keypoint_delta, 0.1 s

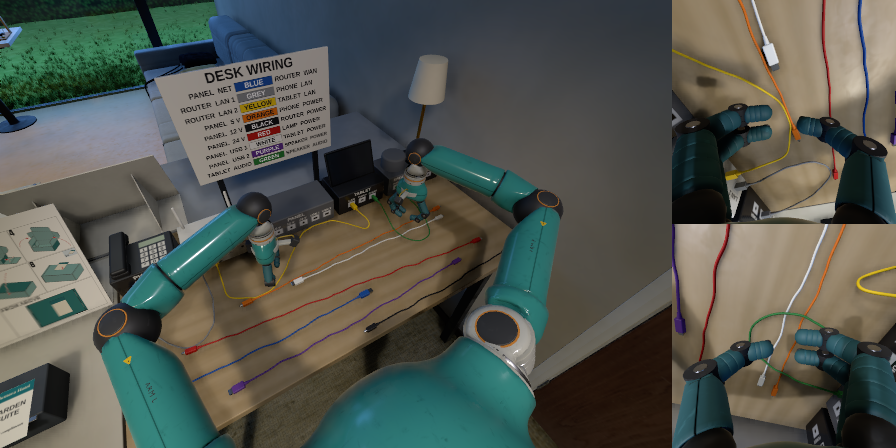R 212 668 668, 1 100 -1, -78 1 62, 21, tips 0 -19 130, 12 19 130, -12 18 130. L -178 662 457, 0 100 0, 12 0 -99, 24, tips 0 21 130, 12 -20 131, -12 -20 130. Base. Camera 754, -1 72 69, 100 1 0

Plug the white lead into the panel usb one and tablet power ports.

R546500524494500501507500502t500500499i500500499m500501499 L522503512504500505496500494t500500500i500500500m500500500 B500500500
